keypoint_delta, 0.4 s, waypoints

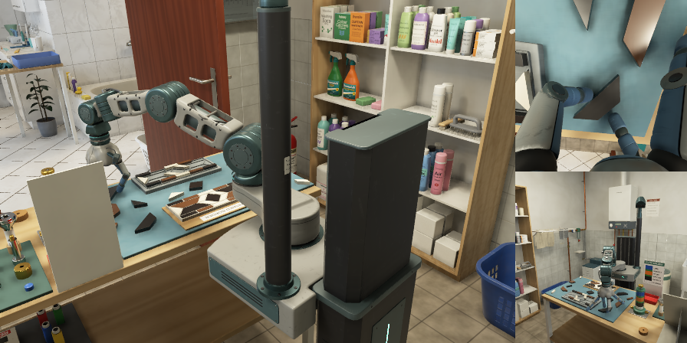R -506 626 1267, 0 100 0, -100 0 3, 40, tips 0 -30 158, 124 0 138, 0 29 158, -124 0 138. Base. Camera 1510, -1 42 91, 100 3 0

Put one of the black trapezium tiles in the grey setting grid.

R500505500487501500512501499t500506500i500500499m500494499r499500500 B500500500
